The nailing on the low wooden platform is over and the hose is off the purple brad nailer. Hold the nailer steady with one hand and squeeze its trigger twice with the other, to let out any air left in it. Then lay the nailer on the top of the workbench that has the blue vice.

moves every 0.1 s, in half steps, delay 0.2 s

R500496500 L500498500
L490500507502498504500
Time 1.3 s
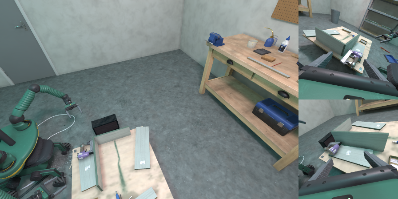C543 R306816354545550574584505446110e249710321 L284796515559542431427491433110e213706525

L474504519503496511500
L457508534506494520500
L446514543509492528500
L438516549510490531500
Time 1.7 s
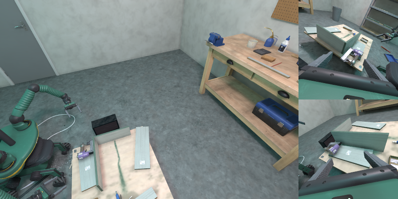C543 R306816354545550574584505446110e249710321 L281797517558547433429488431110e212705525

L434518553511488532500
L433518555511488532500
L432518552512490534500
L432516552511490535500
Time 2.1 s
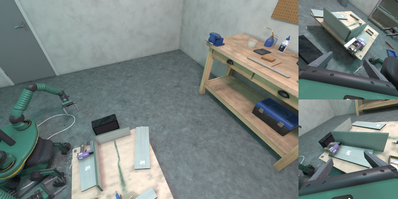C543 R306816354545550574584505446110e249710321 L268801528550564441439479424110e210700522

L431516553510490534500
L431516553511488532500
L431516553512488534500
L431514553512490534500
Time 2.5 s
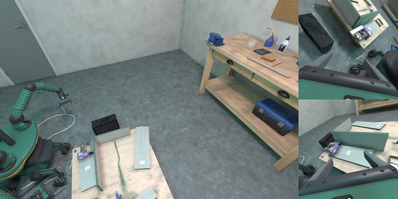C543 R306816354545550574584505446110e249710321 L253805540537578450451471418110e210698520

L431514553510490534500
L431516553510490534500
L431516553512490534500
L430514552512490534500
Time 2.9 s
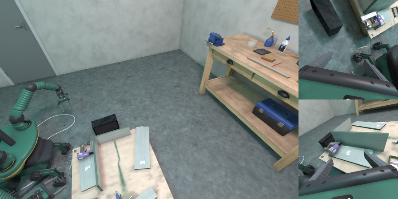C543 R306816354545550574584505446110e249710321 L239809551521589459466468412110e212698520

L430512552512488534500
L430514552511488535500
L428512553510490534500
L430512552511490532500
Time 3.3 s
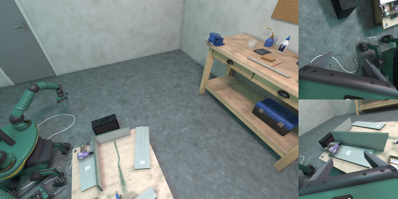C543 R306816354545550574584505446110e249710321 L224812563501595468482469407110e215702521

L430512552512490534500
L430512552512490534500
L430510552511490532500
L431510551511490532500
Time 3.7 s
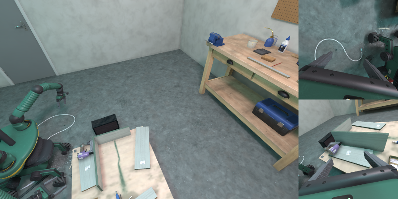C543 R306816354545550574584505446110e249710321 L209815574480595475497474404110e219709524

L430510549511490532500
L438508543511490529500
L452506534508492524500
L470504521505496515500
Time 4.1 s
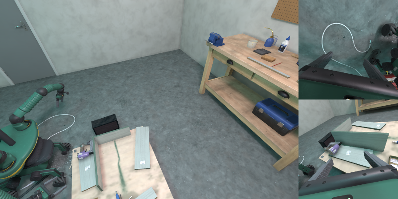C543 R306816354545550574584505446110e249710321 L194817585460589479510482402110e221720529

L486500509
L497498503501500501500
L500498500
hold
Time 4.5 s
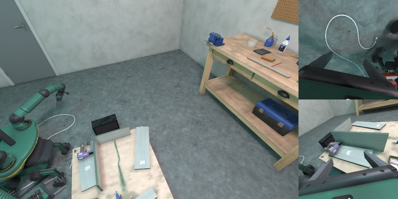C543 R306816354545550574584505446110e249710321 L189818589453586481514486402110e221727531

hold
hold
L499494499
hold
hold
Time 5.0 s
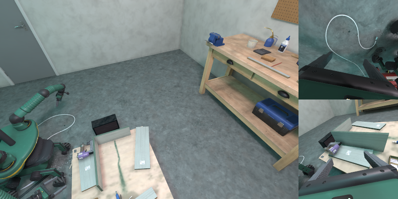C543 R306816354545550574584505446110e249710321 L189818589452586481514486402110e221727531

hold
R498498511497496500473 L514502483498504493460
R499500524494492500500 L531506464495508487460
R500500535492488500500 L546508447492514479460
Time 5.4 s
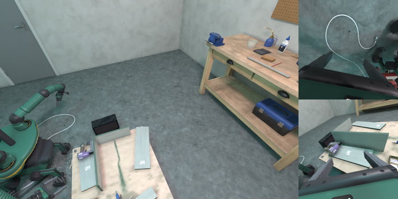C543 R306816354544550574584505446110e249710321 L189818589453586481514486402109e221727531

R500500544489486500500 L556512437491516475466
R499500551486484500500 L561514431489516473500
R501500555485482502500 L563514427488518472500
R501500558485480502500 L563512427488518472500
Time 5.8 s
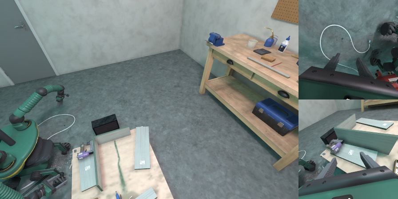C543 R306816362538555574589502454083e252708325 L200821577464591480501479402053e223718525

R502500557485480502500 L563512427488518472500
R501500555485482502500 L563512427488518472500
R501498555483482501500 L563512427488516472500
R501500555484482499500 L563512427488516472500
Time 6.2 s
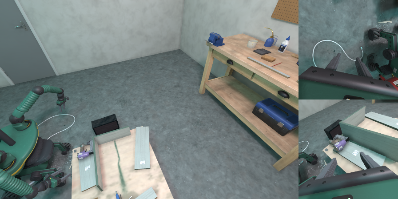C543 R306817374526564572594499467083e256703334 L213824561480595476483472405053e223708520

R502500557486482500500 L563512427488516472500
R501500555485482502500 L564512426489518471500
R501498555485480502500 L564510426489518471500
R501500555485480502500 L561510426488518472500
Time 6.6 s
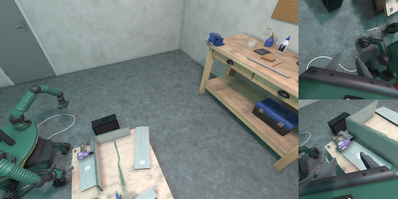C543 R307817386516572567598496480083e259699344 L227828545496595469465470411053e221703517

R501500555486482500500 L563510427488516472500
R502498554484482499500 L561510426488516472500
R502498554483482501500 L561510426489518471500
R501500555485482502500 L561510426489518471500
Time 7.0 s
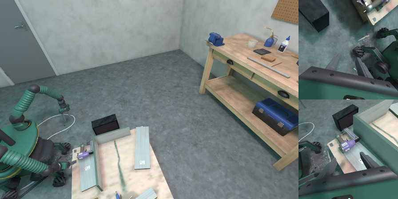C543 R307818398506580560600496495083e262697355 L240831529510592461448472420053e218701517

R502500554486482500500 L561508426488518472500
R502500554486482500500 L561508426488516472500
R502498554485482502500 L561508426488516472500
R502498554485482502500 L561510426489518471500
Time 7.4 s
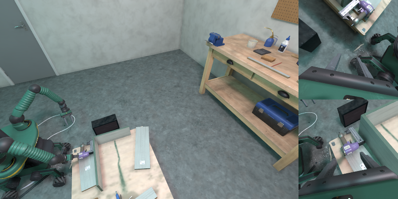C543 R308818410498586551600497509083e263696368 L253833513522585452432478430053e217704520

R502500554486480500500 L561508426489518471500
R502504551484480499500 L561508426488516472500
R502510551484482499500 L560508424488516472500
R502520548486482500500 L558508426489518471500
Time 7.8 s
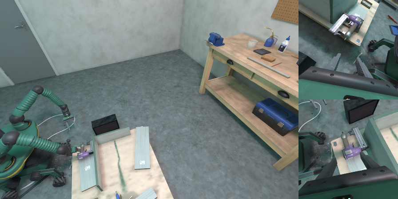C543 R308819420491591541598500522083e264697381 L265835499530576443421486440053e218711525

R503532544485482502500 L560508427489518471500
R503544541485482502500 L560510424488518472500
R503552538486482500500 L558516423488516472500
R501552534487484499500 L557530427491514475500
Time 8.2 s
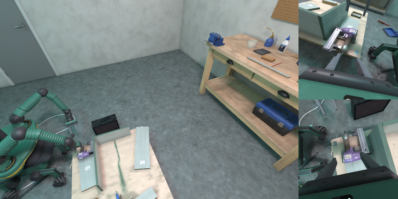C543 R309825432485595527593505536083e266703394 L279838481536562431411500454053e221722529

R501548528490486499500 L553540432491512478500
R501538523492488500500 L542540446494510483500
R501528517493492499500 L528534461497506489500
R500514508 L515520478498502493500
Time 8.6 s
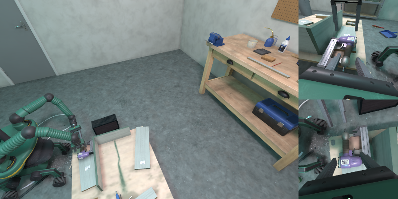C543 R310836439481597517588509546083e269715404 L291845466538550422408512463053e227740530

hold
hold
hold
hold
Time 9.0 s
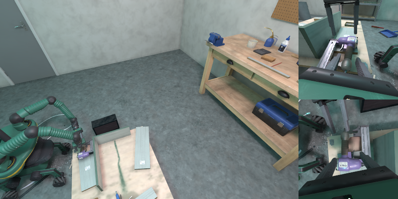C543 R310839440481597514587510548083e269720408 L294849462539547421408516465053e230749528

hold
R499494499
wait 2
R500496497
hold
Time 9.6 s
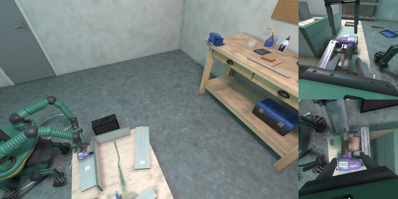C543 R310839440481597514587510548083e269719408 L294849462539548421408516464053e230749528

hold
R497504500 L505512486
R496510502500498500500 L512528473501502499500
R496516502 L517538464
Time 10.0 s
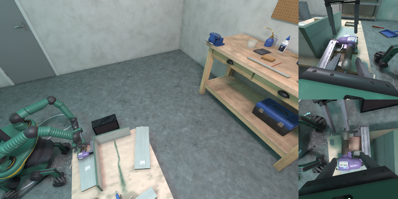C543 R310839440481597514587510548083e269719408 L294849462539548421408516464053e230749528

R496516502 L518540463501500499500
R496518502501500499500 L520536458
R496518502 L520530455
R494516500 L517522461
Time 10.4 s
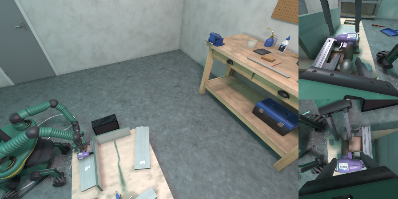C543 R309842440481597513587510549083e270721408 L297857455538548421408516465053e234757524

R494512500 L513516474
L508506486
hold
hold
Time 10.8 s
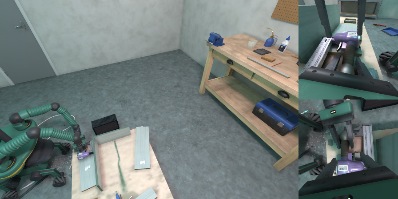C543 R308846441482597514587509549083e271723409 L301862448538548421408517465053e237764519

L500496500501500499460
L500496500501500499460
L499496499500500500460
R500498500 L499498499500500500465
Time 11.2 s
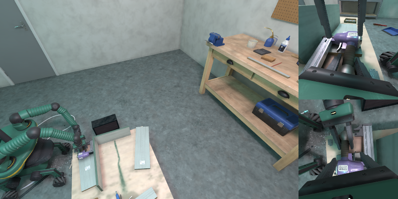C543 R308846441482597514587509549083e271723409 L301863447539548421408517465042e237764519

hold
hold
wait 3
R496516502501502499500
R492536506
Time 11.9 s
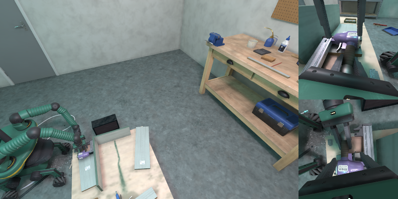C543 R308846441482597514587509549083e271724409 L301863447539548421408518465035e237764519

R489548509
R490548510
R492542506
R493532504501500499491
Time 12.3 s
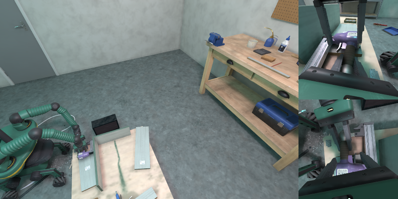C543 R307853442482597515587509548083e272728410 L301863447539548421408518465035e237764519

R493516502
R494502497
R496498496500500500460
R499498499500500500460
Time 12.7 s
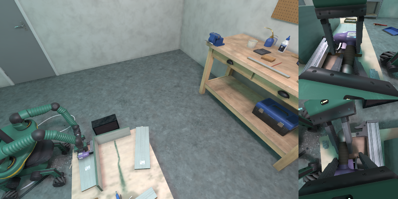C543 R305860443482597515587508548074e272733411 L301863447539548421408518465035e237764519

R503498500501500499490 L500498500
R504498501501500499490
R504498501501500499490
R504498501501500499490
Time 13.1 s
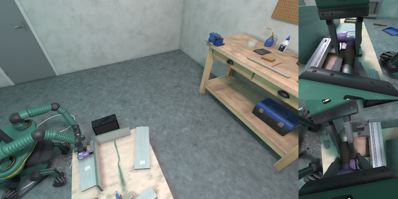C543 R304861443482597515587509548059e272733411 L301863447539548421408518465035e237764519

hold
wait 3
R504498501501500499520
hold
hold
